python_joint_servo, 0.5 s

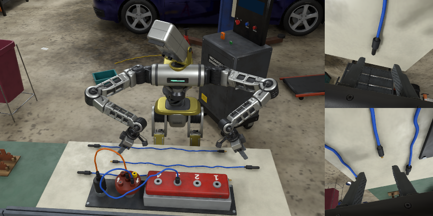R joints 88 49 -109 117 68 -104 -19, 370 -301 97, -1 -56 -83, 100 -1 0, 52. L joints 104 55 -128 118 69 -92 -25, 375 356 102, 2 55 -83, -100 1 -1, 53. Torso joints 404. Base. Camera 1490 17 1185, -81 -6 -58, -6 100 -2
right.servo_j([1.532, 0.852, -1.908, 2.040, 1.182, -1.821, -0.328])
right.gripper.move(0.052)
left.servo_j([1.816, 0.954, -2.240, 2.052, 1.197, -1.609, -0.440])
left.gripper.move(0.053)
torso.move(0.404)
base.move(0.000, 0.000, 0.000)

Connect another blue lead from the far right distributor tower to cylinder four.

right.servo_j([1.529, 0.851, -1.909, 2.037, 1.178, -1.817, -0.329])
left.servo_j([1.796, 0.931, -2.248, 2.035, 1.185, -1.612, -0.446])
